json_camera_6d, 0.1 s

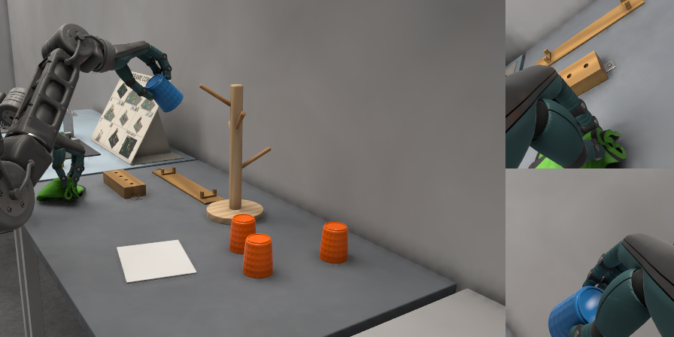R -215 -184 1156, 53 61 59, 35 -79 50, 42, tips 15 17 125, 21 74 126, 3 76 126, -13 67 122. L -457 33 1330, -2 96 27, -76 16 -63, 2, tips 15 -33 125, 22 -51 126, 4 -50 127, -12 -47 122. Base. Camera 1262, 2 -96 -27
{"right": {"position": [-0.215, -0.184, 1.156], "rotation": [-0.773, 0.059, 0.631, 0.352, -0.788, 0.505], "gripper": 0.042, "thumb": [0.015, 0.017, 0.125], "index": [0.021, 0.074, 0.126], "middle": [0.003, 0.076, 0.126], "ring": [-0.013, 0.067, 0.122]}, "left": {"position": [-0.457, 0.033, 1.330], "rotation": [0.653, 0.220, -0.724, -0.757, 0.163, -0.633], "gripper": 0.002, "thumb": [0.015, -0.033, 0.125], "index": [0.022, -0.051, 0.126], "middle": [0.004, -0.050, 0.127], "ring": [-0.012, -0.047, 0.122]}, "base": [0.000, 0.000, 0.000]}

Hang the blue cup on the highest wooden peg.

{"right": {"position": [-0.202, -0.213, 1.159], "rotation": [-0.679, 0.188, 0.710, 0.328, -0.787, 0.522], "gripper": 0.027, "thumb": [0.016, 0.041, 0.119], "index": [0.021, 0.061, 0.123], "middle": [0.004, 0.067, 0.124], "ring": [-0.013, 0.066, 0.121]}, "left": {"position": [-0.434, 0.065, 1.310], "rotation": [0.653, 0.218, -0.725, -0.757, 0.164, -0.633], "gripper": 0.000, "thumb": [0.021, -0.079, 0.099], "index": [0.017, -0.022, 0.110], "middle": [0.005, -0.034, 0.117], "ring": [-0.012, -0.047, 0.122]}, "base": [0.000, 0.000, 0.000]}
